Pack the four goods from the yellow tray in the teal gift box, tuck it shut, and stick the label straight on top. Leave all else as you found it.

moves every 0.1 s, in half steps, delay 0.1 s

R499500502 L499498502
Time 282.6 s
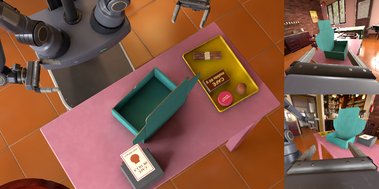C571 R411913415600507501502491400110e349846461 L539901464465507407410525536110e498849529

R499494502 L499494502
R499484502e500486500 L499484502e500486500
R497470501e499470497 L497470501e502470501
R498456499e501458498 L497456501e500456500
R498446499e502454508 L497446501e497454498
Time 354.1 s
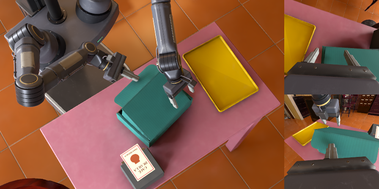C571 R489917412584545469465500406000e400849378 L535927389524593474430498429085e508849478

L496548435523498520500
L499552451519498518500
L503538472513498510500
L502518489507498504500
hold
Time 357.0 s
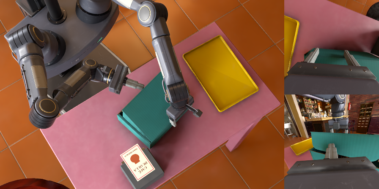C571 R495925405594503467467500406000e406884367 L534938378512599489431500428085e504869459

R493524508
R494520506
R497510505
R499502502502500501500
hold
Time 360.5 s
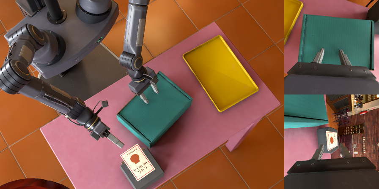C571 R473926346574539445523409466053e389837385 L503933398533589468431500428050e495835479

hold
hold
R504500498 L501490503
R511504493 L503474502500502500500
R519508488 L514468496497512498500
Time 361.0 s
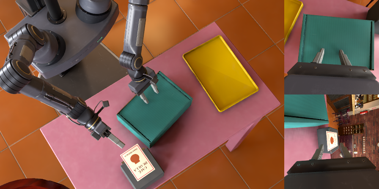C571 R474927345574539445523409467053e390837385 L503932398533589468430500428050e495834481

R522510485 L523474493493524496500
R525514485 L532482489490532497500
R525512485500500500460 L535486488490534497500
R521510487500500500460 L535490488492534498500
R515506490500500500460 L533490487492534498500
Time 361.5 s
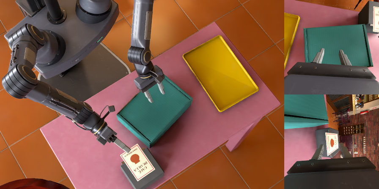C571 R480930341574539445523409466052e395842382 L510927395526586456416498446050e502835488

R506502497500500500460 L533490487490534497500
R502500501498500499468 L531490490490532497500
L519492495492522498500
L507496500
hold
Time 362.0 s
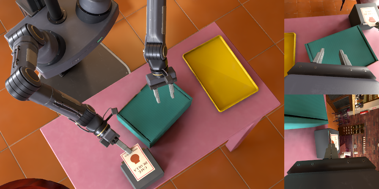C571 R482931340574538445523408467000e395843381 L517925393516582445405497469050e509840494

hold
hold
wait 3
R501496503
hold
hold
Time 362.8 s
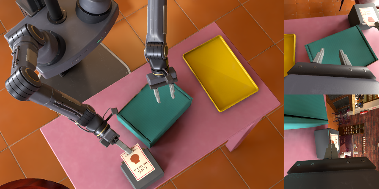C571 R482931340574538445523408467000e395843381 L517925393516582445405497469050e509840494

hold
R501490503 L512494495498514499500
R501478503 L526492492494528499500
R501460503498498499500 L536490491490534497500
R500446504498496496500 L533490491489534496500
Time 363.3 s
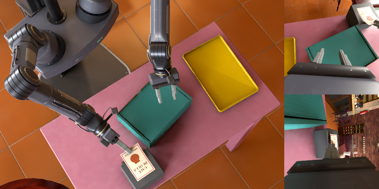C571 R482928340574539445523409467000e394840383 L521925391510581442402498480050e516847498

R498428503494494494500e475466527 L530488488490534497500
R502422508491492492500 L532488489490534497500
R509432528489490491500 L531488490490536497500
R515454550489490491500 L530488492490534497500
R521478575489490491500 L525490494493528496500
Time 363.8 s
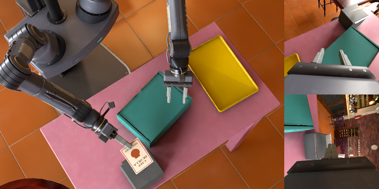C571 R483911344580530448519405475000e388833389 L529922388493575435401500511050e527864504

R526496594491492492500 L517494494495520497500
R529506605491492492500 L508496498497512498500
R530508608491492492500
R529508605491492492500
R529508605491492492500
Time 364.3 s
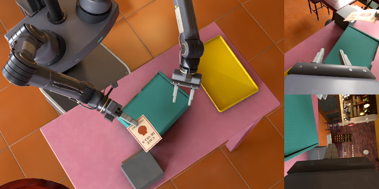C571 R490911368585520452514402484000e399834390 L533921387486573434403502524050e529870504

R529508605491492492500
R526510601491492492500
R521518587492492493500
R517528566494494494500
R510544538
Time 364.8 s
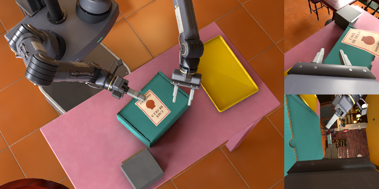C571 R497915393589511457509401492000e416842391 L533921387486573434403502523050e529870503

R504554516e552552491
R498554503e541550489
R497546501e531542490
R497534501
R497522501
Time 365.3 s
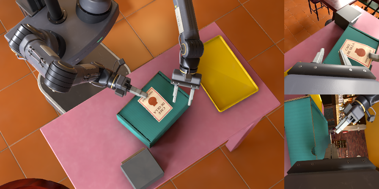C571 R498927396590510457508401493000e426853389 L533921387486573434403502523050e529869504

L497498501
R497502501
hold
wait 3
L496498500
hold
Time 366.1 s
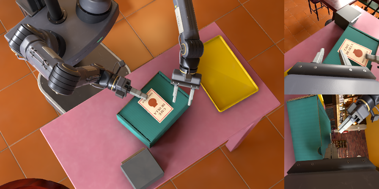C571 R498929396590510457508401493000e427855389 L533921387486573434403502523050e529869503

hold
hold
L485504486498500499500
L471510471
L452518456498498496500
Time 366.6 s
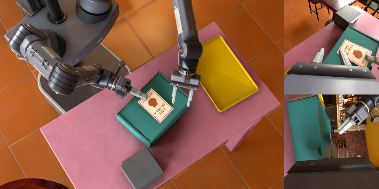C571 R498929396590510457508401493000e427854389 L530922384486573433403503523050e528870501

L445520447498498496500
L446524450498500496500
L463526464
L476528481498500499500
L490524494
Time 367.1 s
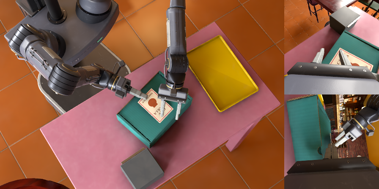C571 R498929396590510457508401493000e427854389 L520928374488572432403505523050e525870491

L496522500
L499514502
L499508502
hold
hold
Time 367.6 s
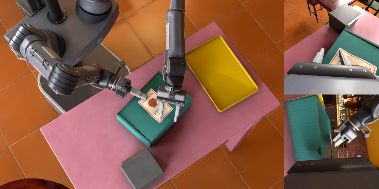C571 R498929396590510457508401493000e427855389 L519931373488572431403505523050e526872490

R497498501500500500513
hold
R497496501
R496496502
R484494507
R471494511
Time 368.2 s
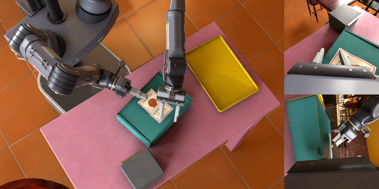C571 R498929396590510457508401493013e426854389 L519931373487572431403505523050e526872490

R452488511505500499500 L502506501501498498497
R435480504511502497540 L505508499499498497500
R429468475522508494540 L500510500
R430460450530510492533 L500508500501500498500
R429456435535510492500 L500496500507500504500
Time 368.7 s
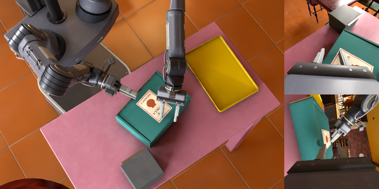C571 R484924394589513456505402482049e413847385 L519931373487571431403505523048e526873490

R431456439535510492500 L495484504512500507500
R442462449529510494500 L473478526510500506500
R456472465521506496500 L446482552503500502500e494446534
R478484482511504497500 L435496566
L436504562
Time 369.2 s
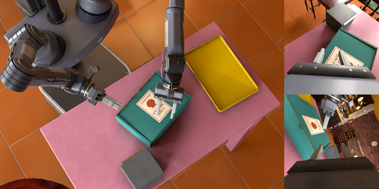C571 R470915381586520453498409458060e389834388 L512929380485575435403499523047e525864495

R500500500 L461514539
L484518516
L496520502
L500516500
L499512502499500497500
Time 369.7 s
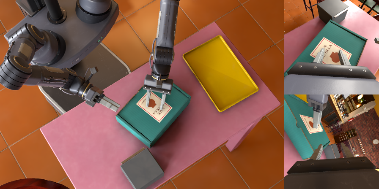C571 R470915381586520453497410457060e389834387 L505932386485574435403500523047e524861498

L498512503496500495500
L500512504495500493500
L500508504497500494500
L500498504
R499498502 L496486507501500498500
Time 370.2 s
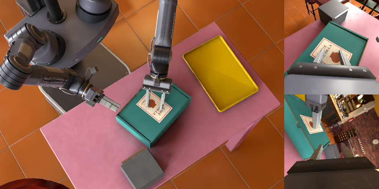C571 R470915381586520453497410457060e390834387 L505932386488571431403505522047e523858498

L482482519
L467486532
L470502527
L487514511
L499520502
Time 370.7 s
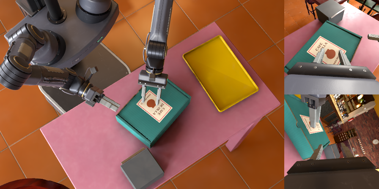C571 R470915381586520453497410457060e389834388 L501930391488572431403506522047e520852499

L500518500
L499514502503500502500
L501514503507500504500
L501514503509500508500
L501510503509500508500
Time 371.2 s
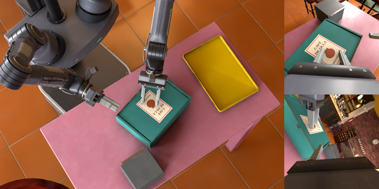C571 R470915381586520453497410457060e390834387 L501932391486572432403503523047e522856500

L499500502
L500486504
L504462514
L510442527500500500532
L518436548
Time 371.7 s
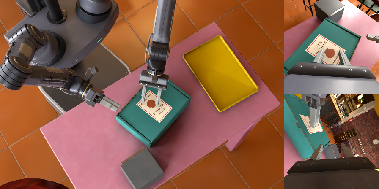C571 R470915380586520453497410457060e389834388 L502927392484574435403499522047e522855504

L527438565
L532440572
L532442572
L524454558
L517466542
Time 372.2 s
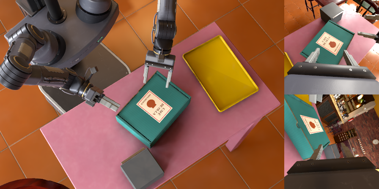C571 R470915381586520453497410457060e389834388 L509912408485574435403500522079e521850524

L507480523
L502492508
hold
hold
hold
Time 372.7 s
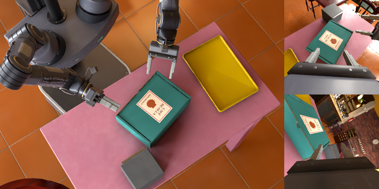C571 R470915381586520453497410457060e389834388 L511909412484574435403499523079e520850528

hold
hold
hold
hold
hold
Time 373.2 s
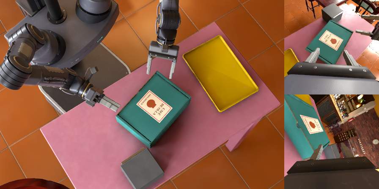C571 R470915381586520453497410457060e389834388 L511909412484574435403499523079e520850528

hold
hold
hold
hold
hold
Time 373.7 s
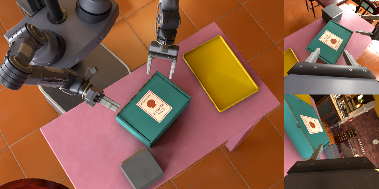C571 R470915381586520453497410457060e389834388 L511909412484574435403499523079e520850528

done
